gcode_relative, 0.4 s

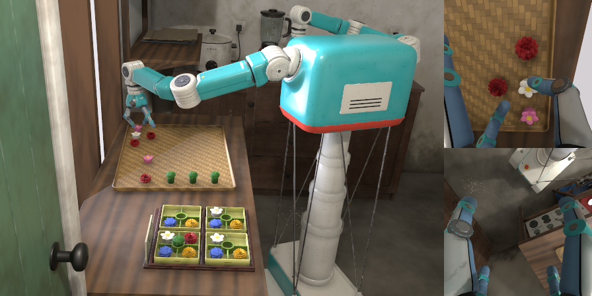R 354 21 279, 0 0 -100, 0 100 0, 126, tips 0 -73 123, 72 0 123, 0 72 123, -72 0 123. L 344 694 78, -8 -5 -100, -44 90 -1, 37, tips 0 26 123, 96 0 109, 0 -25 123, -93 0 111. Base. Camera -1352 978 792, 84 -32 -43, -33 -94 5

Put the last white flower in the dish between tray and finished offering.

T2 G91 G1 X18.4 Y3.5 Z1.0
